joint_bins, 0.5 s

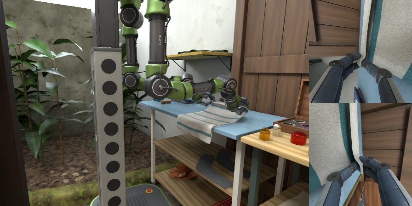R joints 4 -9 106 11 -67 -21, 589 -196 868, 92 24 -31, 30 8 95, 0, tips 0 -7 146, 12 4 147, -12 6 147. L joints -33 -6 103 -18 -70 36, 556 36 869, 95 1 -31, -31 -1 -95, 0, tips 0 4 146, 12 -7 148, -12 -6 147. Torso joints 637. Base. Camera -235 -946 1073, 36 92 -18, 93 -37 0

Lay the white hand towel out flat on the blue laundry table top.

121 153 111 115 98 140 0 128 128 128 128 128 128 128 128 128 144 149 114 148 107 106 0 128 128 128 128 128 128 128 128 128 128 128 128 128
